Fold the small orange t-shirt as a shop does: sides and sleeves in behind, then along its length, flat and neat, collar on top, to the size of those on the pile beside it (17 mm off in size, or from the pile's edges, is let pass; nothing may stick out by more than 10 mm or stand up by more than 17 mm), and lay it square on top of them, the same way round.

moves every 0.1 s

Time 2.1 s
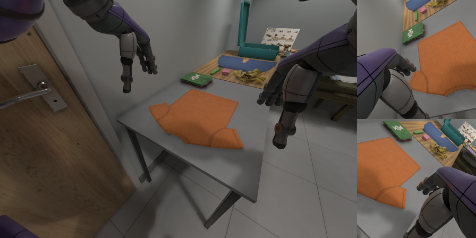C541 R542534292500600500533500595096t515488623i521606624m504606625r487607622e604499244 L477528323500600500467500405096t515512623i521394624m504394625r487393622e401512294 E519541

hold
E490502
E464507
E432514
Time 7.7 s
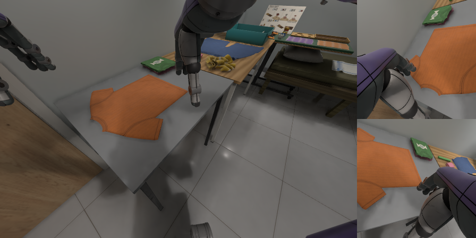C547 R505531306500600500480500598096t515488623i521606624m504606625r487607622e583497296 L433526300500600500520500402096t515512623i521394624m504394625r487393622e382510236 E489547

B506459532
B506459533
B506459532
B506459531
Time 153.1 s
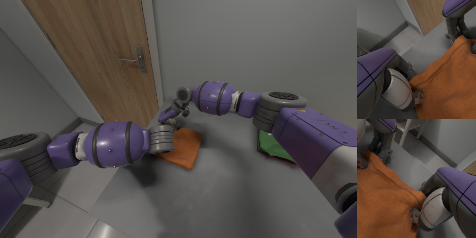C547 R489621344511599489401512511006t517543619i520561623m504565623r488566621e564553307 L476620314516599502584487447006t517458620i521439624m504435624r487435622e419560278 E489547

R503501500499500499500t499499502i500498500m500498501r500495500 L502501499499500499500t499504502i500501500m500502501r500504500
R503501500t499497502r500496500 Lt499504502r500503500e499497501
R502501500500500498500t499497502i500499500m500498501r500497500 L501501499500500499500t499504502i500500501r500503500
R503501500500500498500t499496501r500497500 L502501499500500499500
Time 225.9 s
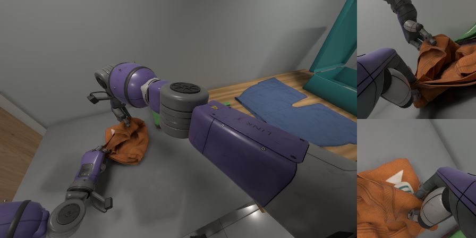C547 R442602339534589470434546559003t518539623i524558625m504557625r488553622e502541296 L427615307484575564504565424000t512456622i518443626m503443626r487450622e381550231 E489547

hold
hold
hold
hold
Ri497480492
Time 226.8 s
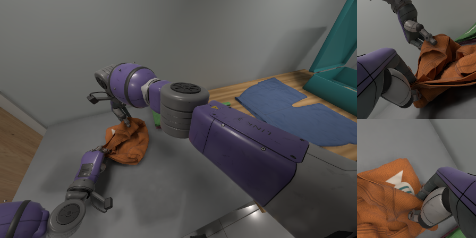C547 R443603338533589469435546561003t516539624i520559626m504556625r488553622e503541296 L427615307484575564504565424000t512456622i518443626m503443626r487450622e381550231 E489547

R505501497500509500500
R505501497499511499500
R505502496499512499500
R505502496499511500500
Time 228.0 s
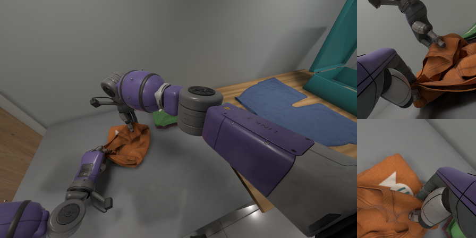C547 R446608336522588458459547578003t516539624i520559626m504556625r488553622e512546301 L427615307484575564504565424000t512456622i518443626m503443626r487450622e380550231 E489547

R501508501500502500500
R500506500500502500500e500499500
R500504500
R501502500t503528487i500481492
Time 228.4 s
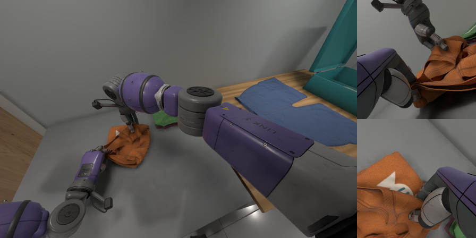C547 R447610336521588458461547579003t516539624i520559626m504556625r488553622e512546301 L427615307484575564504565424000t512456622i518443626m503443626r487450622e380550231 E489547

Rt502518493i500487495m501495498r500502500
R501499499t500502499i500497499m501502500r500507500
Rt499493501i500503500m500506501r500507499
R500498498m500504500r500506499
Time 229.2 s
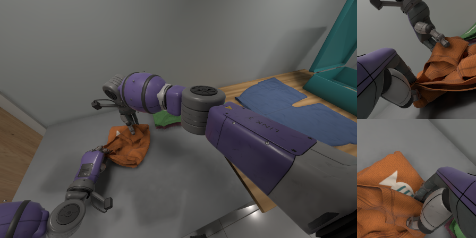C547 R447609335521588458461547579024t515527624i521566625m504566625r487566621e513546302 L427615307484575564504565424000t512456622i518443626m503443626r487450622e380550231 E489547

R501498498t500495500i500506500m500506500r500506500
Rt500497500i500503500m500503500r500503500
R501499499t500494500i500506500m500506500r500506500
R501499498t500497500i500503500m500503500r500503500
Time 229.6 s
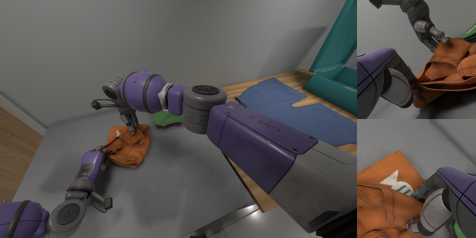C547 R448609334521588458461547579034t515522624i521572625m504572625r487572622e514546302 L427615307484575564504565424000t512456622i518443626m503443626r487450622e380550231 E489547

R501498498t500494500i500506500m500506500r500506500
Rt500497500i500503500m500503500r500503500
R500498499t500494500i500505500m500506500r500506500
R501498498t500497500i500502500m500503500r500503500
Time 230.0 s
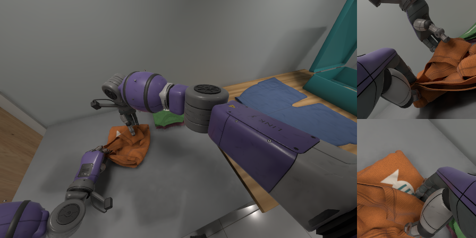C547 R448608334521588458461547579043t515518624i521576625m504576625r487577622e515546303 L427615307484575564504565424000t512456622i518443626m503443626r487450622e380550231 E489547

Rt500494500i500506500m500506500r500506500
R501498499t501497500i500503500m500502500r500502500
R500496500501501500500t501496500i500504500m500503500r500503500
R499493502502501501500t500497500m500502500r500502500
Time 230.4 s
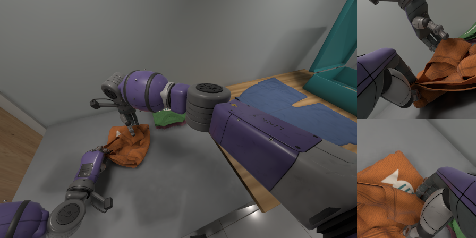C547 R448607333521588458461547580053t515513624i521581625m504581625r487581622e517546303 L427615307484575564504565424000t512456622i518443626m503443626r487450622e380550231 E489547

R499490503502500501500i500502500
R499487504503500501500t500498500i500502500m500502500r500502500
R498486504504501502500m500502500r500502500
R499486503504501502500t500498500
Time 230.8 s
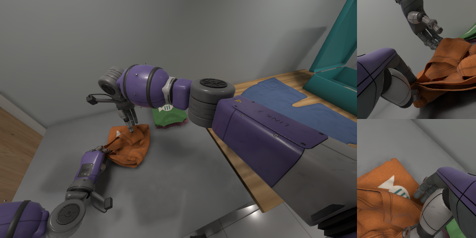C547 R447601335518591463461541582058t515510624i521583625m504584625r487584622e518543305 L427615307484575564504565424000t512456622i518443626m503443626r487450622e381550231 E489547

R500488502504500502500t500499500i500501500
R500490501504501502500
R501493498503503502500
R503495495503504501500
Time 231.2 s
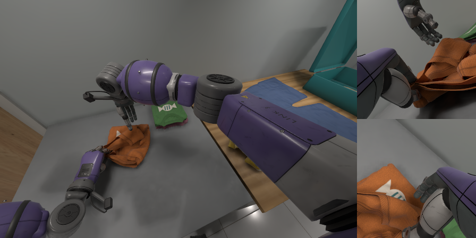C547 R447597335514593467462536586059t515510624i521584625m504584625r487584622e522542306 L427615307484575564504565424000t512456622i518443626m503443626r487450622e381550231 E489547

R505496493504504501500
R506496490505504502500
R508496488505505502500
R509497486504505501500e515497504
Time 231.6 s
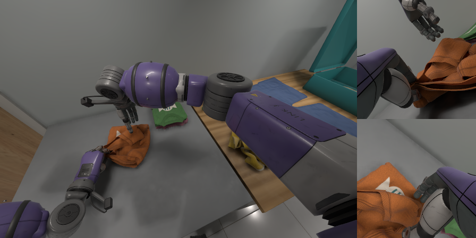C547 R450596331510596474468528590059t515510624i521584625m504584625r487584622e528542308 L427615307484575564504565424000t512456622i518443626m503443626r487450622e380550231 E489547

R508497485504505501500
R507497487504505502500
R507498488503504501500
R506498490502503501500
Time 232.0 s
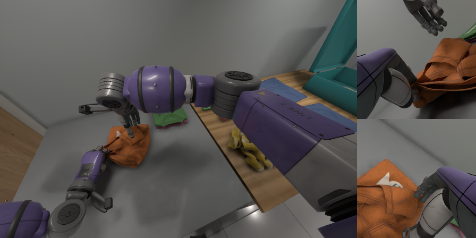C547 R453595325506597479473522594059t515510624i521584625m504584625r487584622e533542310 L427615307484575564504565424000t512456622i518443626m503443626r487450622e381550231 E489547

R504499493502502501500
R503500496
R501500498
hold
hold
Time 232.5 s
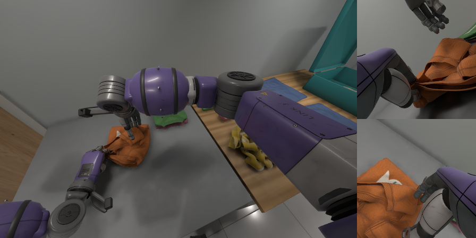C547 R454595324505598480474521594059t515510624i521584625m504584625r487584622e534542310 L427615307484575564504565424000t512456622i518443626m503443626r487450622e381550231 E489547

hold
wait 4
R500502497
R499505494499500499500
R499509491498500499500
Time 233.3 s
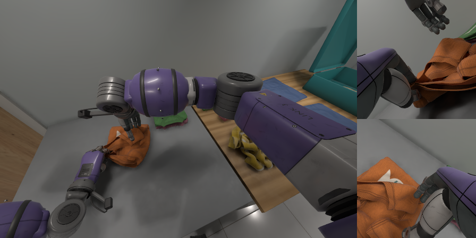C547 R454596323506598479474521594059t515510624i521584625m504584625r487584622e534542310 L427615307484575564504565424000t512456622i518443626m503443626r487450622e381550231 E489547

R498512487498499499500
R498514484498498499500
R498515483498499499500
R498517483497499500500e497508498
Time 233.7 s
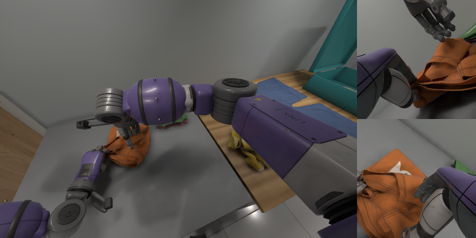C547 R453601316507597476473525593059t515510624i521584625m504584625r487584622e532546309 L427615307484575564504565424000t512456622i518443626m503443626r487450622e381550231 E489547

R498517485498499500500
R499516489498499500500
R499514492
R500513495
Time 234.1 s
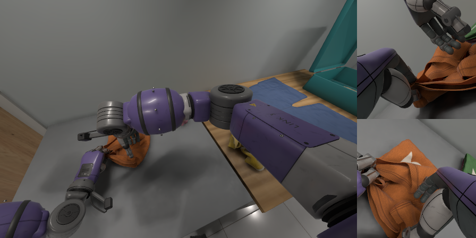C547 R453608311508596474472527592059t515510624i521584625m504584625r487584622e532549308 L427615307484575564504565424000t512456622i518443626m503443626r487450622e380550231 E489547

R500511497
R501511499
R500510500
R500508499
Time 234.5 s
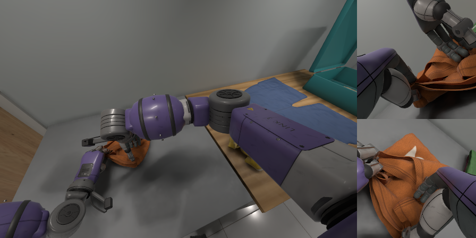C547 R453613310508596474472527592059t515510624i521584625m504584625r487584622e532552307 L427615307484575564504565424000t512456622i518443626m503443626r487450622e380550231 E489547

R500506498
R501504497
R502502496
R503501494
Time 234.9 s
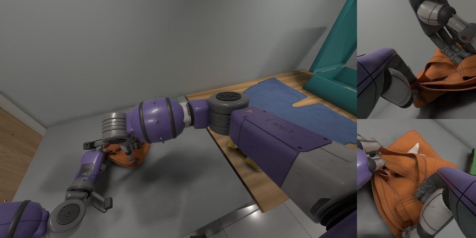C547 R453615309508596474472527592059t515510624i521584625m504584625r487584622e532553306 L427615307484575564504565424000t512456622i518443626m503443626r487450622e381550231 E489547

R504501492 L501500499
R505501491 L501500498
R505501490e502498501 L501500497
R506501489 L501501496
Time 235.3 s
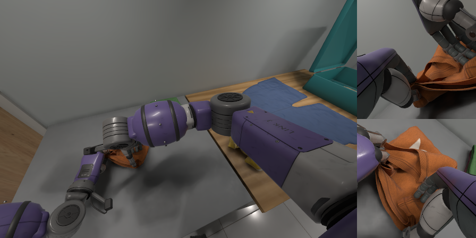C547 R455615306508596474472527592059t515510624i521584625m504584625r487584622e533554307 L427615306484575564504565424000t512456622i518443626m503443626r487450622e380550231 E489547

R506500489 L501501496
R506500488 L501501496
R505500489 L501500495
R505501490 L501500494
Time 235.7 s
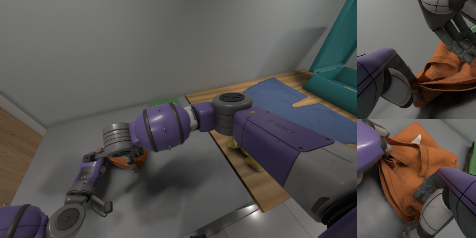C547 R457615300507596474472527592059t515510624i521584625m504584625r487584622e535554307 L427615304484575564504565425000t512456622i518443626m503443626r487450622e380550230 E489547

R505501490 L501501494
R506501489 L502501494
R506501489 L502500494
R507501489 L502500494
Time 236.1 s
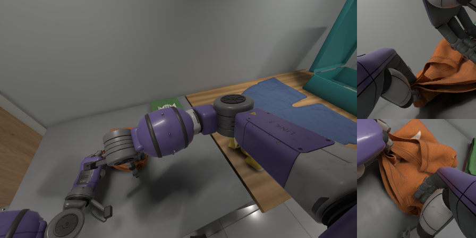C547 R460615296507596474472527592060t515510624i521584625m504584625r487584622e536556306 L428616302484575564504565424000t512456622i518443626m503443626r487450622e380551229 E489547

R507501489 L502501494
R506500488 L501501494
R506500488 L501501494
R506501489500500499500 L501500494
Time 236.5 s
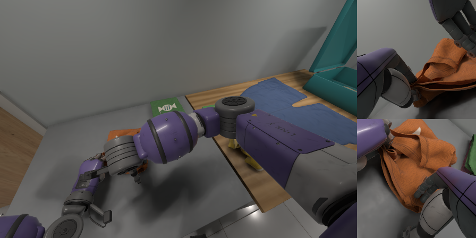C547 R463616291507596474472527592060t515510624i521584625m504584625r487584622e537557306 L429616299484575564504565424000t512456622i518443626m503443626r487450622e380551228 E489547

R506501489e501499501 L502500495
R506501489 L501501495
R506501491 L501501495e500503494
R505500492 L501500496e500503494
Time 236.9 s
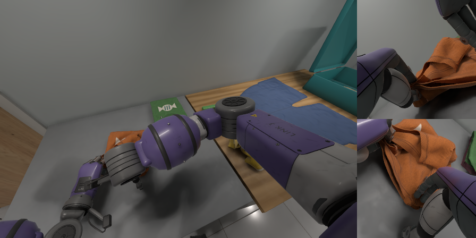C547 R465616286508596474472527592060t515510624i521584625m504584625r487584622e538557306 L429616297484575564504565424000t512456622i518443626m503443626r487450622e380552227 E489547

R505500493 L501500497
R504501494
R503500495t500501500i500499500 L500500499
R503497496501500501500
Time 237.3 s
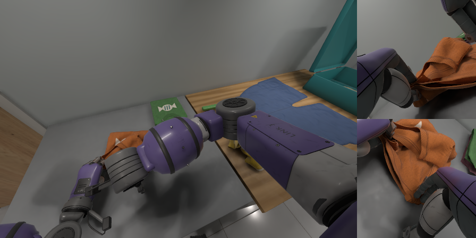C547 R467616284508596474472527592060t515510624i521584625m504584625r487584622e538558306 L429616296484575564504565424000t512456622i518443626m503443626r487450622e380552226 E489547

R503493496503500501500t500502500i500497500m500498500r500498500
R504488497506500501500t500505500r500494500
R503484497508500502500t500502500m500498500r500498500
R503483498508500503500t500504500i500497500r500495500
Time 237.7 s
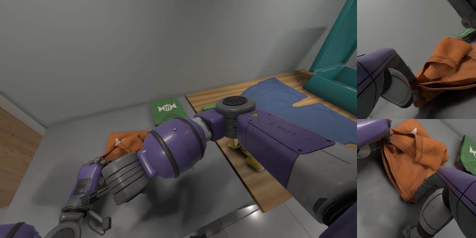C547 R468611282506598482471519594054t515513624i521582625m504582625r487581622e538556306 L429616296484575564504565424000t512456622i518443626m503443626r487450622e380552226 E489547

R503483498508500503500t500509499i500494500m500496499r500495500
R503487498506500502500t500501500i500499500m500499500r500498500
R502491499504500501500m500498500r500502500e496492502
R501496500502500500500i500502500e497494501
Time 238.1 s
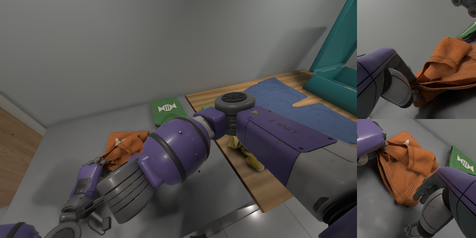C547 R469605282502600491471510595048t515516624i521579625m504580625r487578622e537554307 L429616296484575564504565424000t512456622i518443626m503443626r487450622e380552226 E489547

hold
hold
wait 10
R500499500
hold
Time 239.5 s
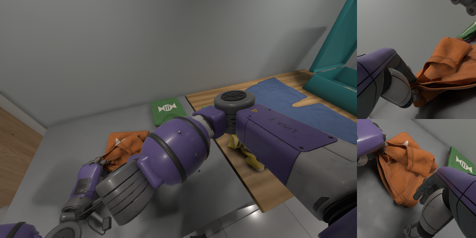C547 R469605282503600491471509595050t515515624i521580625m504579625r487580622e536553307 L429616296484575564504565424000t512456622i518443626m503443626r487450622e380552226 E489547

hold
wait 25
R500500502500500501500i500499500
R500500505498500502500t500501500i499500500r500499500
R501500510496500503500i500499500m500499500
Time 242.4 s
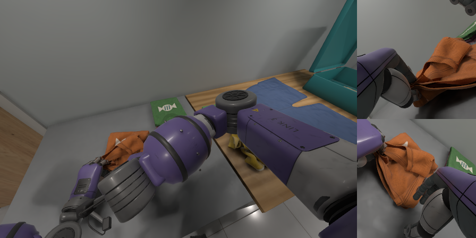C547 R469605283501600490471510595050t515515624i521579625m504579625r487580622e538553308 L429616296484575564504565424000t512456622i518443626m503443626r487450622e380552226 E489547

R502499514495501504500t500502500i500498500m500498500r500498500
R502499518494501506500t500505500i500497500m500499500
R502498520493501507500t500502500i500498500m500498500r500498500
R503498523491501508500t500504500i500498500r500498500
